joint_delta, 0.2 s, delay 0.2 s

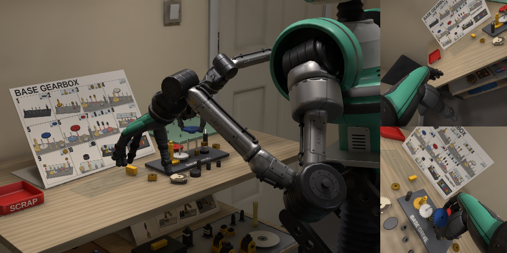R joints 89 30 -93 103 47 -68 67, 528 4 115, -1 0 -100, 97 25 -1, 29, tips 15 15 124, 15 74 125, 6 44 63, -10 41 57, -22 42 51. L joints -21 33 58 134 63 -91 -8, 315 456 173, 0 0 -100, -100 0 0, 96, tips 15 12 123, 21 -106 124, 4 -106 125, -13 -107 122, -28 -104 102. Torso joints 232. Base. Camera -413 1284 580, 57 -77 -28, -80 -59 0

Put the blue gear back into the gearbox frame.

R484482496469481516503485t501517497i502481496m500501499r499502499l500500499 L500500500499500500499500 B500500500
